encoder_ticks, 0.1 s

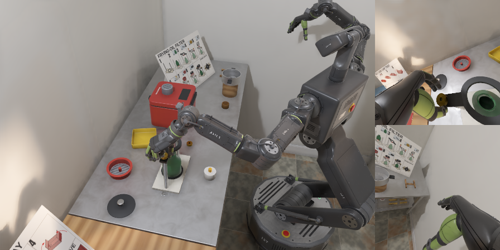R joints 126 67 -79 112 -90 104 -128, 402 -311 345, 0 0 -100, 99 -16 0, 96, tips 15 -12 123, 21 106 124, 4 106 125, -13 107 122, -28 104 102. L joints 87 104 -65 77 68 -78 28, 285 756 206, 0 0 -100, -55 -84 0, 42, tips 16 -15 125, 24 -72 125, 6 -73 125, -10 -40 65, -21 -39 59. Torso joints 327. Base. Camera -386 1221 1049, 57 -51 -65, -67 -74 0
3480,2807,1149,3324,1024,3226,596,96,15,-12,123,21,106,124,4,106,125,-13,107,122,-28,104,102,3036,3231,1306,2924,2825,1158,2363,42,16,-15,125,24,-72,125,6,-73,125,-10,-40,65,-21,-39,59,327,0,0,2048

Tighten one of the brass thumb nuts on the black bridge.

3480,2805,1149,3323,1024,3226,596,96,15,-12,123,21,106,124,4,106,125,-13,107,122,-28,104,102,3032,3207,1315,2862,2820,1172,2324,29,15,-22,124,24,-73,125,6,-73,125,-10,-40,66,-21,-39,60,327,0,0,2048
